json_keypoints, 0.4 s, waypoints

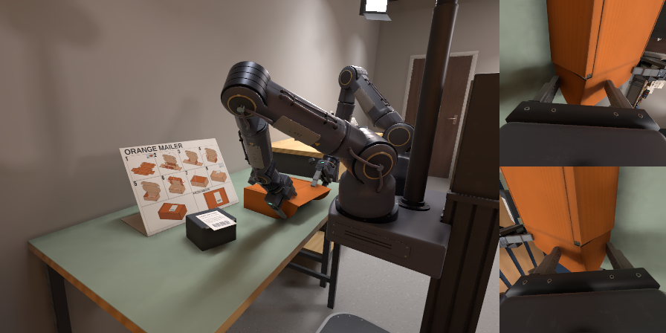R 341 -137 64, 0 70 -71, 0 -71 -70, 84. L 341 90 63, 0 -71 -70, 0 -70 71, 85. Base. Camera -134 883 415, 63 -75 -23, -76 -65 2
{"right": {"points": [341.6, -221.6, 149.1, 341.5, -100.1, 100.3, 341.4, -174.5, 27.0]}, "left": {"points": [341.4, 175.5, 146.9, 341.2, 53.2, 100.1, 341.1, 126.8, 25.4]}, "base": [0.0, 0.0, 0.000]}

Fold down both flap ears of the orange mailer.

{"right": {"points": [341.0, -221.1, 144.4, 340.8, -99.7, 95.5, 340.6, -174.0, 22.3]}, "left": {"points": [341.4, 174.6, 142.8, 341.3, 52.7, 95.3, 341.0, 126.4, 21.2]}, "base": [0.0, -0.1, 0.000]}
